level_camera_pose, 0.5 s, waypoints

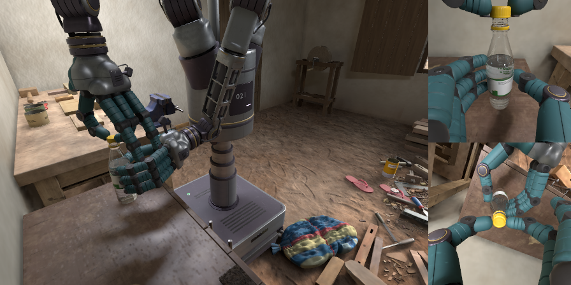R -304 276 593, 0 100 1, 91 1 -42, 27, tips 0 -30 207, 37 125 232, 0 26 209, -37 125 232. L -300 392 597, -76 14 -63, -64 0 77, 53, tips 0 43 232, 37 -38 234, 0 -39 234, -37 -39 234. Camera 491, -2 45 89, 100 4 0
R424569398500600501591501458027t500500500i500500500m500500500r500500500 L425598399424514437436500577053t500500500i500500500m500500500r500500500

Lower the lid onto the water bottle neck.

R424572398500600500591501458012t500502499i500501500m500496499 L425598399424514437436500577039t500478494i500512496m500511497r500512497
